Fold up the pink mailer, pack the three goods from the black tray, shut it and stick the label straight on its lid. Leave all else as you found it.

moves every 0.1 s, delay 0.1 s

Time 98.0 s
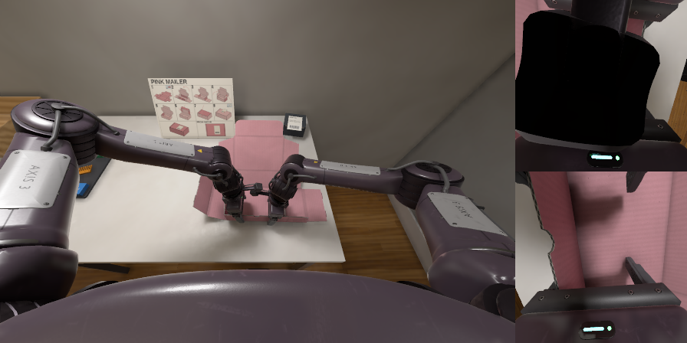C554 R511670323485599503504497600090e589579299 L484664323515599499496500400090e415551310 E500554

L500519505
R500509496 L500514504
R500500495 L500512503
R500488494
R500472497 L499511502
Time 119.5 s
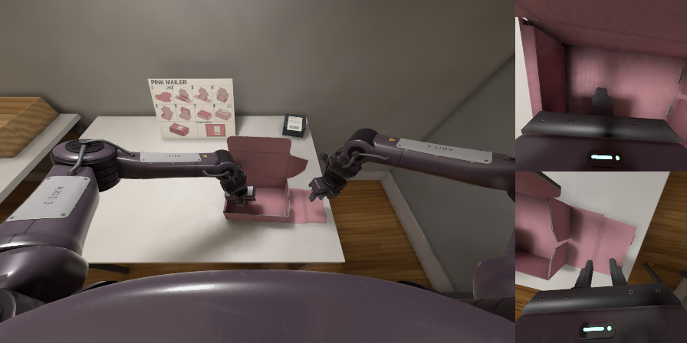C554 R559654330487599500598513515030e616555282 L486671335513598514599487494000e413569306 E500554

R520528505498514501500
R513528503500507500500
R506518501
R501505500500500500500
hold
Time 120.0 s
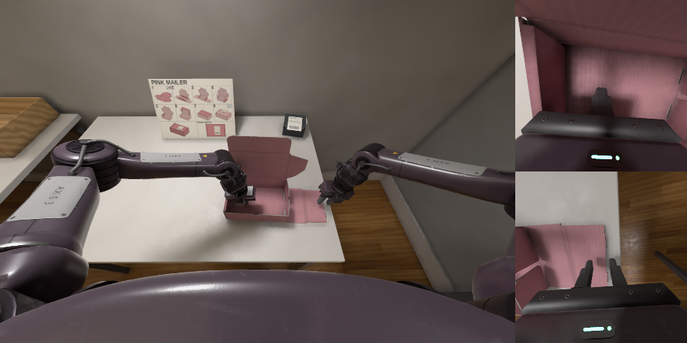C554 R568667332486599501599514496030e616560281 L486671335514598514599487494000e413569306 E500554

hold
hold
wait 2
R498499501
hold
hold
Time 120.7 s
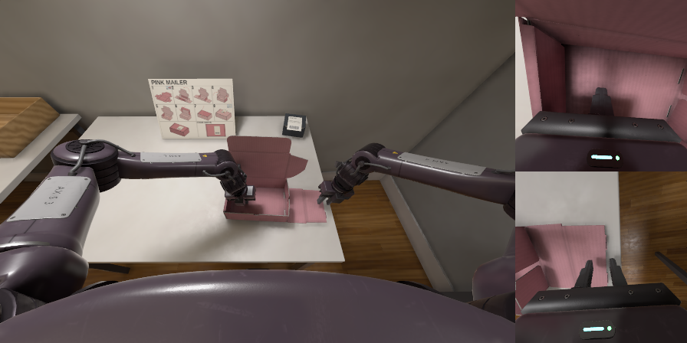C554 R568666332486599500599514496030e616560281 L486671335514598514599487494000e413569306 E500554

hold
R499507498500501500500
R497514495500502500500e497502504
R496513496e496503505
R494508499
R492505499
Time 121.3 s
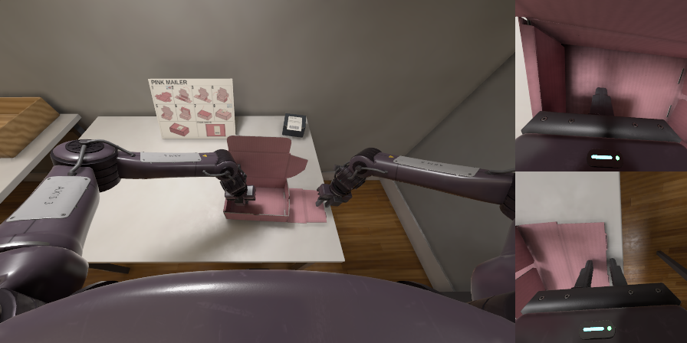C554 R567671331486599500599514495030e615561282 L486671335514598514599487494000e413569306 E500554

R491503500
R489503500
R490503500
R491502500
R491501500
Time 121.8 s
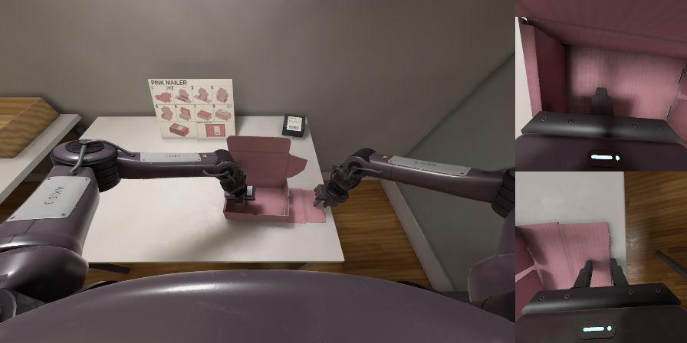C554 R565671331488599501599512494032e614561284 L486671336514598514599487494000e413569307 E500554

R491498500
R491495500
R490490500
R489486500
R488485500
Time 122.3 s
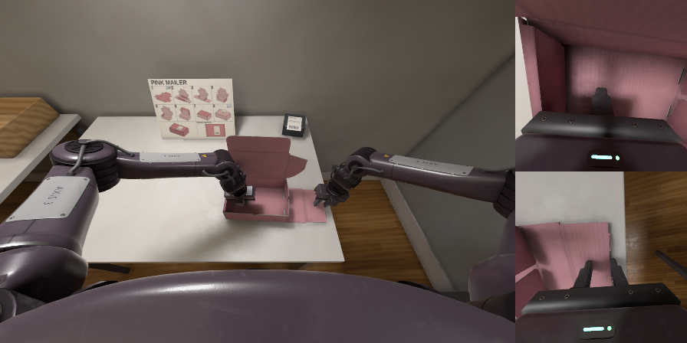C554 R565668331488599501599512494033e614560283 L486671335514598513599487494000e412569306 E500554

R487485500
R486486500
R486488500
R488494500
R491500500
